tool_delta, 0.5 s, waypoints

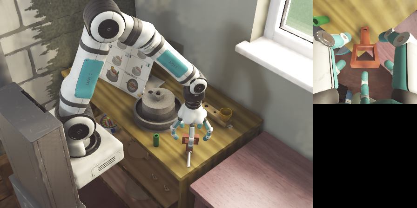R 128 1056 1042, 0 100 0, 53 0 -85, 97, tips 0 -56 147, 54 -17 147, 33 46 146, -34 46 147, -54 -18 147. Base. Camera 1199, 0 66 76, 100 0 0

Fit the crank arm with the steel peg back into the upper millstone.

R500501499500500500482t500510500i491503500m494492500r506492500l509503500
